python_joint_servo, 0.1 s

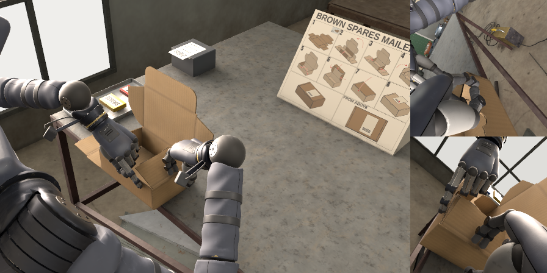R joints 33 25 -27 110 77 -84 -41, 464 -50 804, 8 25 -97, 1 97 25, 34, tips 15 22 124, 24 71 124, 7 72 125, -10 40 66, -21 39 60. L joints 46 50 -57 132 66 -60 -25, 397 72 786, 31 -7 -95, 1 100 -7, 0, tips 32 -78 95, 28 -111 121, 6 -40 64, -10 -37 59, -22 -38 54. Torso joints 548. Base. Camera -80 -682 1565, 56 56 -61, 72 -70 1
right.servo_j([0.581, 0.443, -0.471, 1.913, 1.348, -1.464, -0.722])
right.gripper.move(0.034)
right.move_thumb(0.015, 0.022, 0.124)
right.move_index(0.024, 0.071, 0.124)
right.move_middle(0.007, 0.072, 0.125)
right.move_ring(-0.010, 0.040, 0.066)
right.move_little(-0.021, 0.039, 0.060)
left.servo_j([0.795, 0.881, -1.003, 2.309, 1.156, -1.051, -0.436])
left.gripper.move(0.000)
left.move_thumb(0.032, -0.078, 0.095)
left.move_index(0.028, -0.111, 0.121)
left.move_middle(0.006, -0.040, 0.064)
left.move_ring(-0.010, -0.037, 0.059)
left.move_little(-0.022, -0.038, 0.054)
torso.move(0.548)
base.move(0.000, 0.000, 0.000)

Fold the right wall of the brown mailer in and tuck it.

right.servo_j([0.576, 0.444, -0.474, 1.912, 1.345, -1.464, -0.728])
right.gripper.move(0.035)
right.move_thumb(0.015, 0.023, 0.124)
right.move_index(0.025, 0.071, 0.125)
left.servo_j([0.814, 0.937, -0.967, 2.355, 1.222, -1.073, -0.416])
left.move_index(0.027, -0.111, 0.121)
